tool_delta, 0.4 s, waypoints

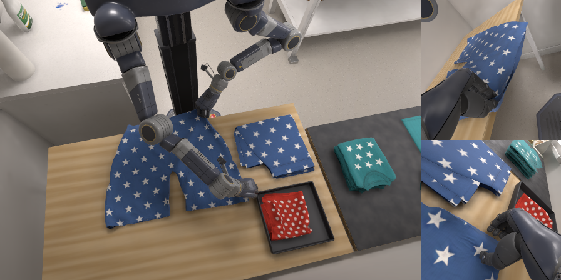R 145 1031 227, -5 100 -1, 97 5 23, 42, tips 15 19 124, 21 75 125, 4 75 125, -12 76 121, -28 77 109. L -30 1024 591, -12 98 -13, 66 17 73, 0, tips 15 -42 124, 22 -52 126, 4 -48 126, -13 -47 122, -28 -49 110. Base. Camera 1852, 1 92 40, 100 -1 0

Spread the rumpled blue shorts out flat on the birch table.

R500499514t500499500i500500500m500501500r500500500l500500500 L500500500500500500501t506461476i497526487m501513493r500499500l501499500
